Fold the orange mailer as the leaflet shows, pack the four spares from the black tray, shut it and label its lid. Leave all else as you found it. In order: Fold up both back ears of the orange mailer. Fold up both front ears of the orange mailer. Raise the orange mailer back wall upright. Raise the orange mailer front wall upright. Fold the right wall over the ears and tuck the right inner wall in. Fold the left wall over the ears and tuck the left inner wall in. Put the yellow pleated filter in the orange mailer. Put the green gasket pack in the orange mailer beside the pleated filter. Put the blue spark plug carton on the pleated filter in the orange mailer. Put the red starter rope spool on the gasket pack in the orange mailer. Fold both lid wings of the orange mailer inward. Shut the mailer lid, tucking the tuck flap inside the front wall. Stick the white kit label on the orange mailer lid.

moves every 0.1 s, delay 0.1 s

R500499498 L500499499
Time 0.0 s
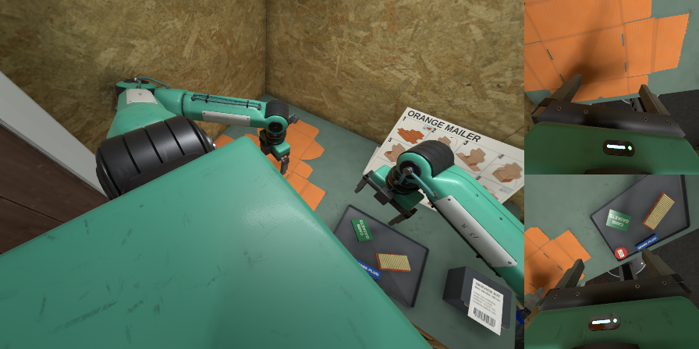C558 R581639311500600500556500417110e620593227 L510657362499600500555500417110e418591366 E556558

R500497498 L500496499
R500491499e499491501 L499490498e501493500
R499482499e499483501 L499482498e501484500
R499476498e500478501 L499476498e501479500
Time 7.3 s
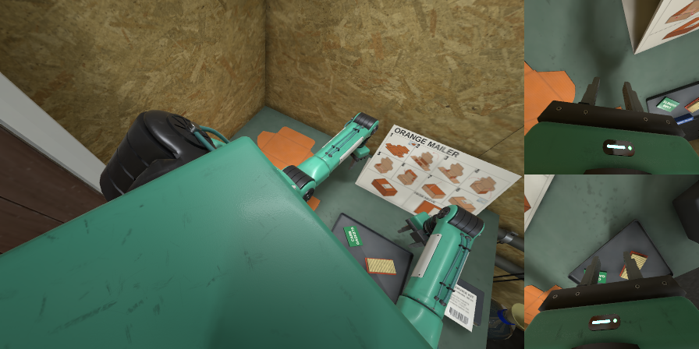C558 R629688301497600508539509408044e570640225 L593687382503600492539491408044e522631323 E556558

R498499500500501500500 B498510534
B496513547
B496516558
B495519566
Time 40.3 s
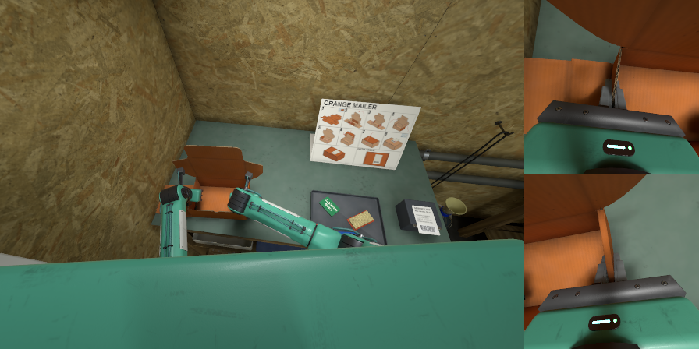C557 R485705352504588547600499493009e562648280 L427710360506586551599501486003e444655243 E497558

R501514500
R501516500e496499502
R501516500
R501514500499501498490
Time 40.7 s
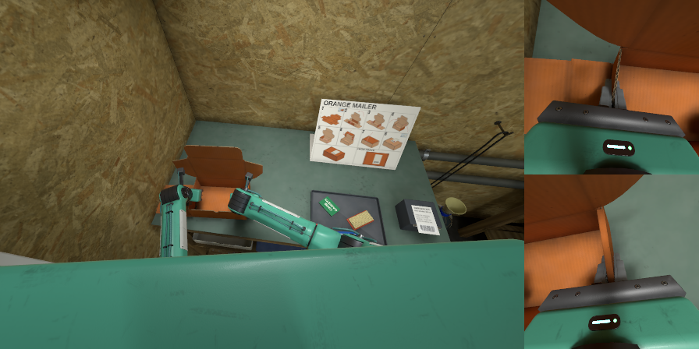C557 R485707352504588548600499494010e562648280 L427710361506586551599501486003e444655243 E497558

hold
hold
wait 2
R500508500 L503504498
R499505500500500500500 L503498498500501500521
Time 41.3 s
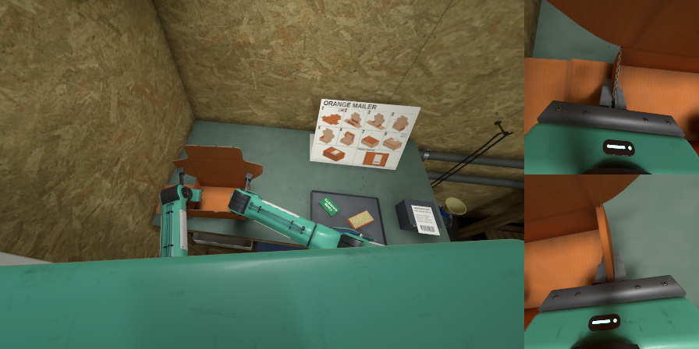C557 R485708352504588547600499493009e562648280 L427710361506586551599501486003e444655243 E497558

L503497498
hold
R501504499
L500497499500500500500
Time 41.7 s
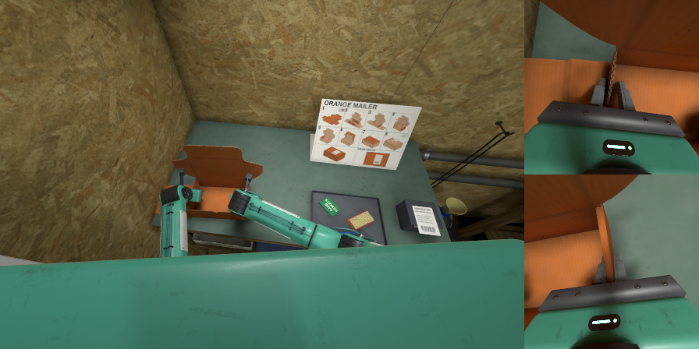C558 R485707351503588547600500494009e563648279 L428709359507586551599501485024e444655241 E497558

L500487497496499500500
L500476494492497500500
R501502499 L500465492488495501500e511498515
R503500499500500501500 L499459490486494501500
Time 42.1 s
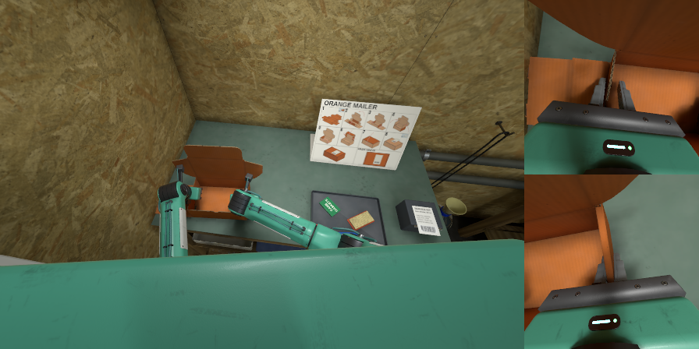C558 R485707351503588547600500494009e563648279 L428704358506588546599500487024e446654242 E497558

R513498499500501503500 L497465491490496500500
R525495499500501505500 L496475493496499500495
R535495498500501505500 L495481496498500499500
R540497498501502503500e537498493 L497484498498501497495
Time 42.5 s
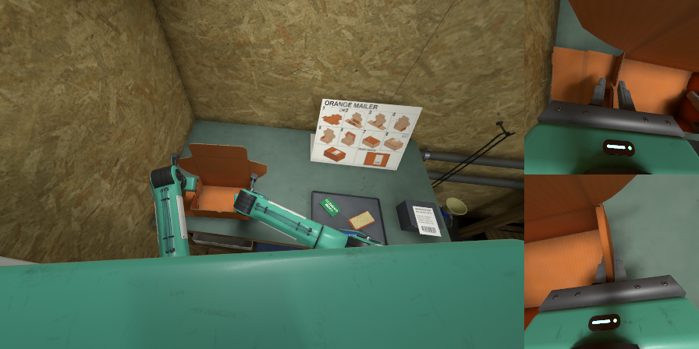C558 R490707350500588547600503493009e569648276 L427689354503594534600500493021e448654246 E497558

R541499500 L500491501497502495500
R541500500500502501500 L503497503496502493496
R541500500 L504500505496502493500
R541499500500502501500 L504501504496502493500
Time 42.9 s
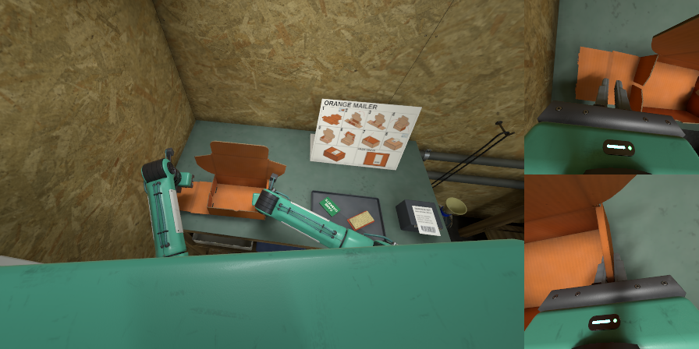C558 R507706350499588548599506491009e585647273 L427685355510595530599492491012e446653252 E497558

R540500499500502502500e533491493 L505502504496502493500
R541499499e534489493 L506502504496502492496
R541500499501501501500e533489492 L506503505496502492500
R539501499501502501500 L506505505495502491494
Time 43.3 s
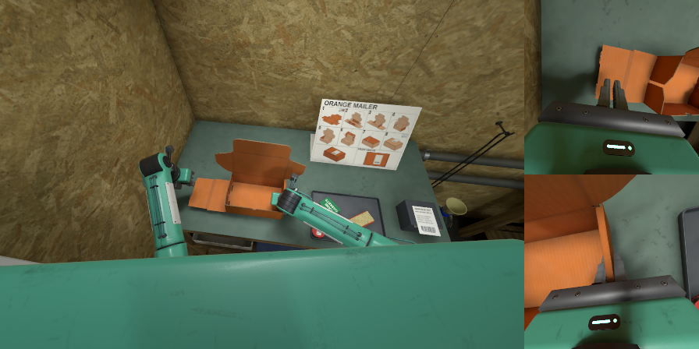C558 R525706351498588548599508488009e599644269 L429686357521595523598481489006e445652258 E497558

R531503500 L508509507494503490500
R521505499500501501500 L509516508494504489500
R511504499500500502500 L507529505496502492500
R504502499500500503500 L506537501
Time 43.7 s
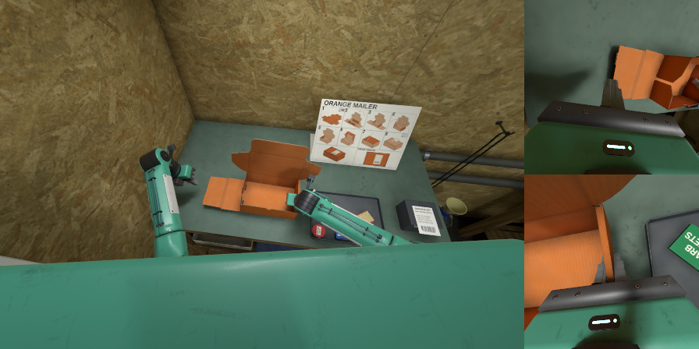C558 R538707351498587548599510487009e609640265 L432691361536592514593466487000e442650266 E497558

R502502499 L510535498500500499500
R501502499500501502500 L515525497
R501502499 L519508496
R501502499500500499500 L521490496500500501510e517500496
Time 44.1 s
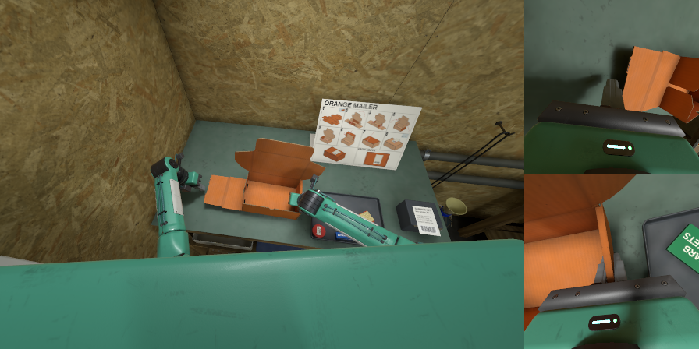C558 R540707351495587549598514487009e611639264 L437705361539591512592462487000e444650266 E497558

R500503499499500496500 L520476496
R497504499499500496500 L521468496500500499530
R494505499499500495500 L522467497501500498500
R494507499499500495500 L522471497503499497534e503502492
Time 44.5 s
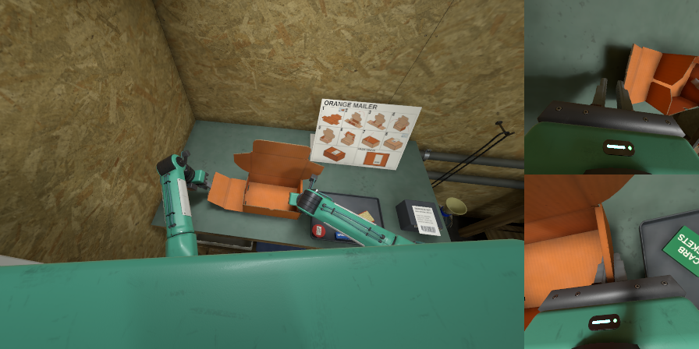C558 R541707351500588548599507486009e610640265 L445697360539591512592463487030e450650264 E497558

R495508499499500495500 L523477497504498495500e501503488
R495508499499499497500 L523484496505498493527e502503486
R496508499499500499500 L526489496505498492500e499504484
L527494496504498493507e499504485
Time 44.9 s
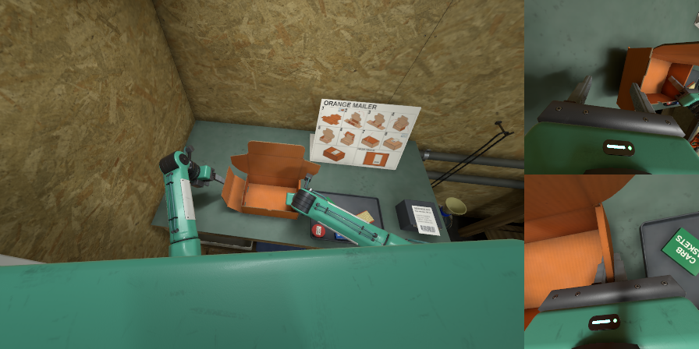C558 R540707351506588547599500486009e606641268 L455686359544588519590458487082e452651259 E497558

L522498497502498495500e502503489
L516500498501499496500e501501493
L509500499e500501496
L504500499501500499500
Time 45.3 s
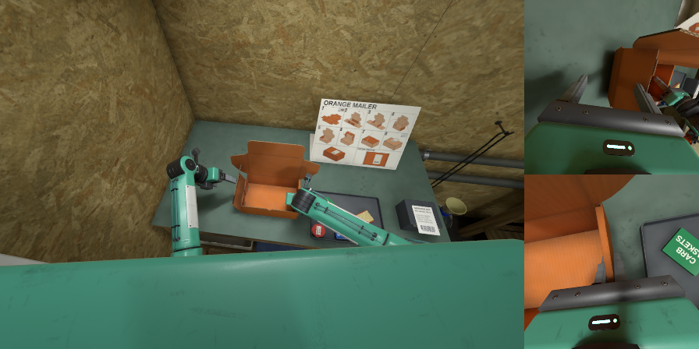C558 R539707352507588547599500486009e606641268 L464685357551583523586451488089e452652255 E497558

hold
hold
hold
L515505497501499497500e505500493
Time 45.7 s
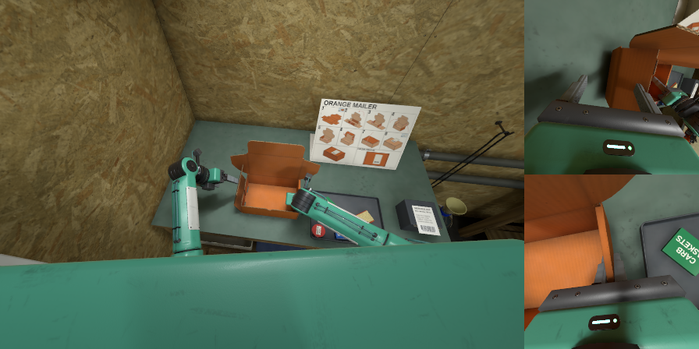C558 R539707352507588547599500486009e606641268 L466685357552582524586450488089e452652254 E497558

L531510495502498494500e504501485
L534512494501498494500e500502485
R497508499500500499500 L529513495500499495495e493503490
L525515496500500496500e496502494
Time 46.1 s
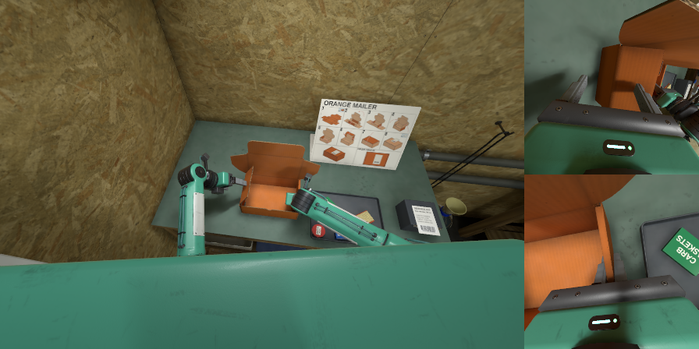C557 R539708352507588547599500486009e606641268 L476688356556578526582444489089e453653249 E497558

L522516497500500498480
L518513497502499504500
L513510498505498511473e503500490
L506510499506498515500e500501490
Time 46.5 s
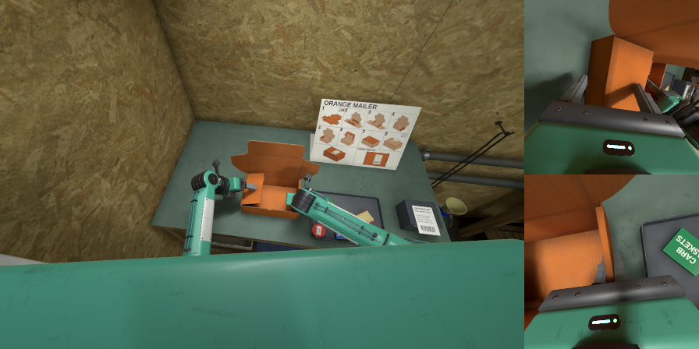C558 R540707352507588547599500486009e606641268 L485694354557577528582444489089e454653246 E497558

L500513500506498517481
L499513502506499518500e500500494
L500514504506499518490e491501499
L497515506507499517490e491501501
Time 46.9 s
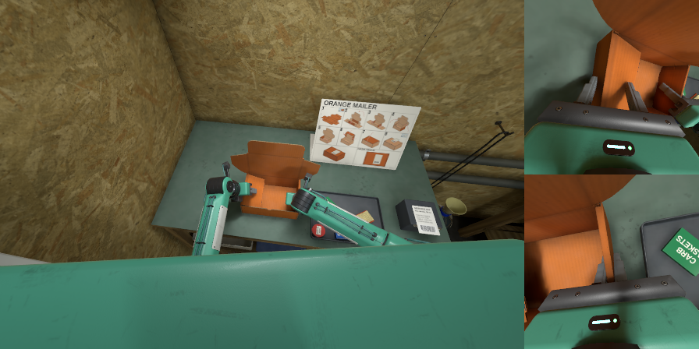C557 R540708352507588547599500486009e606641268 L487699354536586537593467487054e454653243 E497558

L498516507506500514490
L495514506504500514484
L495512505503500515474
L494511503502500516500
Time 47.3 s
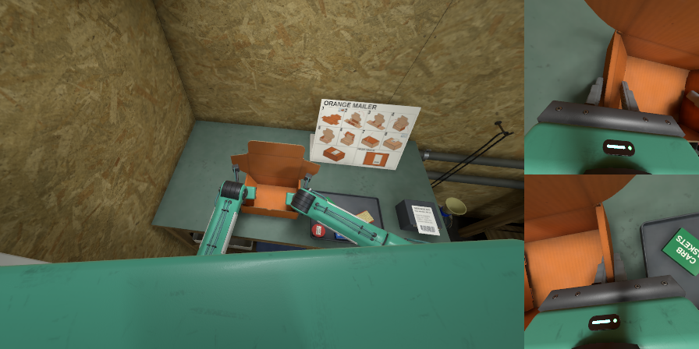C557 R540708352507588547599500486009e606641268 L485704357513588545599492486031e452654243 E497558

L493510502502500516490
L492509502500500510490
L493508502499499502490
L493507502498499497490
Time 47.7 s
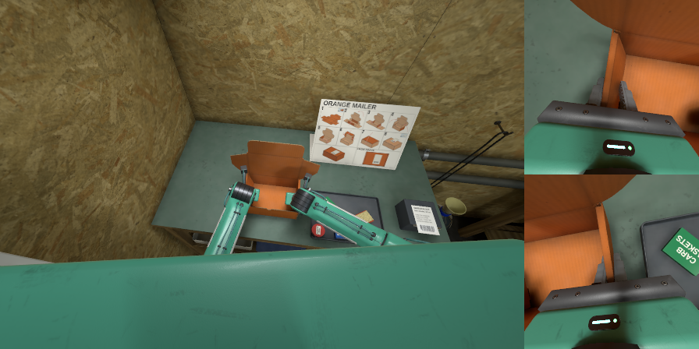C557 R539708352507588547599500486009e605641269 L484705358499587549599509486029e454653244 E497558

L493506502498499495490
L493506502499499498490
L494506502500499501490
L494505502500499502490
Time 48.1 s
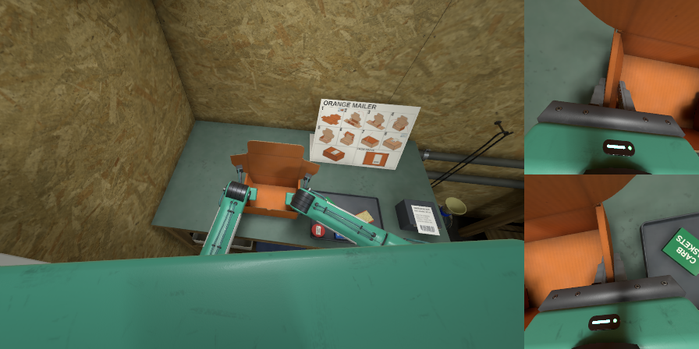C557 R539708352507588547599500486009e605641269 L484705357506588547599501485023e452654244 E497558

L494505502500499503490
L494505502500499503490
hold
hold
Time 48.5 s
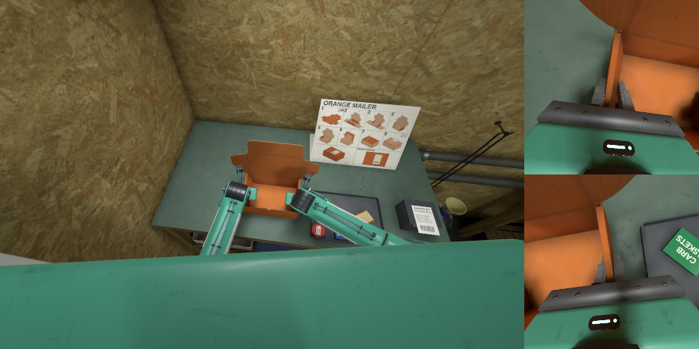C557 R539708352507588547599500486009e605641269 L484705357507588547599500485022e452654244 E497558

L493506502500499506500
L492507502501499511500
L492506502501499509500
L493505502499498501490
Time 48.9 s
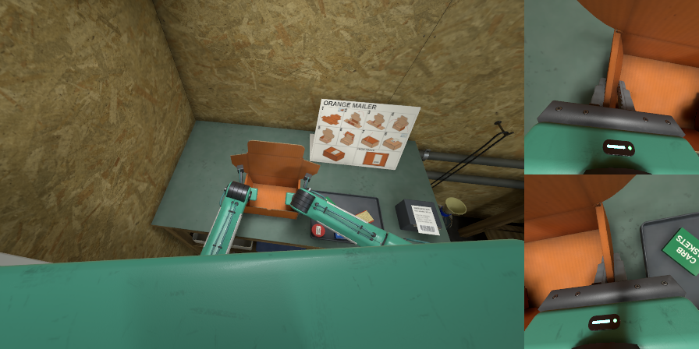C557 R539708352507588547599500486009e605641269 L484705358504588548599504485024e453654244 E497558

L494504502499498498490
L494504502499499501490
L495504502500499502490
L495504501500499503490
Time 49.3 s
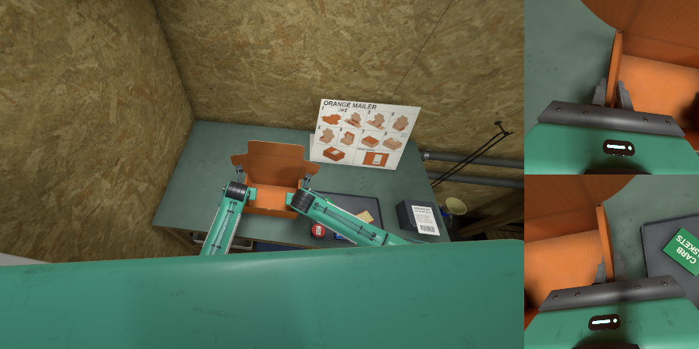C557 R539708352507588547599500486009e605641269 L483705358507588547599500485019e452654244 E497558

L495504501500499503491
hold
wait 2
L494506501500499508500
L493507501501499511500
